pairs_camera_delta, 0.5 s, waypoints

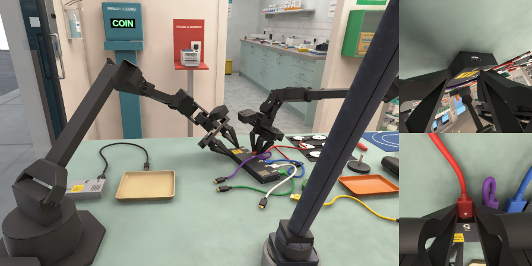R 194 67 907, -28 91 30, 38 39 -84, 19. L 115 56 900, 73 69 -2, 57 -59 57, 43. Camera 426, 1 -92 -38

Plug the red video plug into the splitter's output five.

R: position x=+0 y=+0 z=+0 rotation rx=+0.4 ry=+0.8 rz=-0.9 grip=-4 | L: position x=+0 y=+0 z=+0 grip=-2
